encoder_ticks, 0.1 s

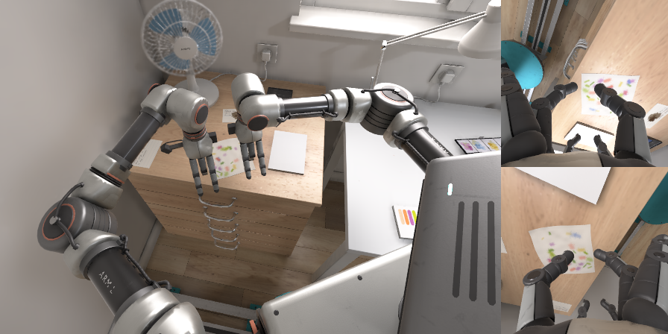R joints 87 8 -84 91 85 -96 -92, 582 35 102, 3 0 -100, -100 8 -3, 30, tips 0 -26 145, 23 99 132, 0 22 146, -23 99 132. L joints 78 35 -70 87 -101 102 45, 577 183 100, 2 0 -100, 100 -8 2, 26, tips 0 25 145, 23 -101 131, 0 -18 146, -23 -101 131. Torso joints 554. Base. Camera 104 203 754, 53 -20 -83, -34 -94 1
3035,2135,1091,3087,3019,961,998,30,0,-26,145,23,99,132,0,22,146,-23,99,132,2939,2447,1253,3042,896,3209,2557,26,0,25,145,23,-101,131,0,-18,146,-23,-101,131,554,0,0,2048

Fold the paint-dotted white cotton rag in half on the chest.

3028,2138,1086,3093,3013,965,985,30,0,-25,145,23,103,128,0,23,146,-23,103,128,2936,2432,1250,3028,885,3200,2572,30,0,25,145,23,-103,129,0,-23,147,-23,-103,129,554,0,0,2048
